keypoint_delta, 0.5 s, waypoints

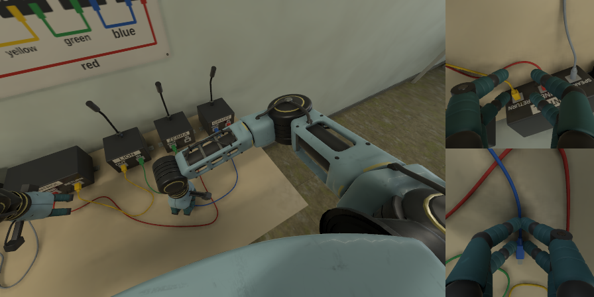R -121 564 165, 0 100 0, -16 0 -99, 0, tips 19 -3 131, 19 7 131, -19 11 130, -19 -11 131. L -487 494 134, -24 94 24, -97 -20 -17, 28, tips 19 22 131, 19 -22 131, -19 -22 131, -19 22 131. Base. Head -17 55. Camera 580, 0 82 57, 100 0 0

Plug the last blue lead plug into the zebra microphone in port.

R501500500504501531494501469t500479500i500516500m500510500r500489500 L500500500505501501496499499i500500500m500500500r500500500 E500500
